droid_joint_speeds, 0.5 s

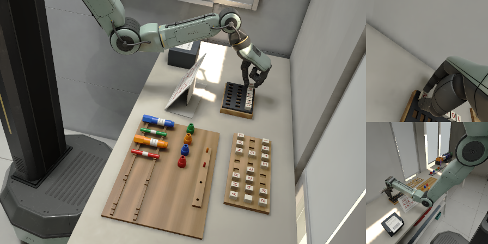R joints -24 25 86 -11 -74 17, 692 256 58, 2 0 -100, 99 12 2, 5, tips 19 40 149, 21 73 150, 8 54 76, -13 52 67. Torso joints 638. Base. Camera 767 -869 805, -20 72 -67, 93 36 11

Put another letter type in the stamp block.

[0.00, -0.01, 0.08, 0.00, -0.06, -0.01, 1.00, 0.000, 0.000, 0.000, 0.000, 0.000, 0.000, 0.000, 0.000, 0.000, 0.000, 0.000, 0.000, 0.000, 0.000, 0.000, 0.000]
